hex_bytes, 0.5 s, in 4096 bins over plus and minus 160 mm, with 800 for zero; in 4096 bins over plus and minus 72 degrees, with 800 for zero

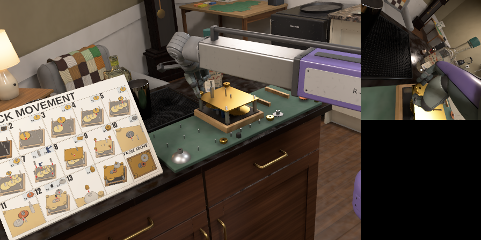R 6 496 1186, 21 98 -3, 13 1 99, 30, tips 15 25 122, 24 70 123, 6 70 123, -9 31 78, -18 32 69. Base. Camera 599, -5 45 89, 99 12 0

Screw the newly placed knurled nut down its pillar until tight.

7FD7F47FC6F3808311CDD7FF84C8008017B28008007A18008008008007FC808801800800800
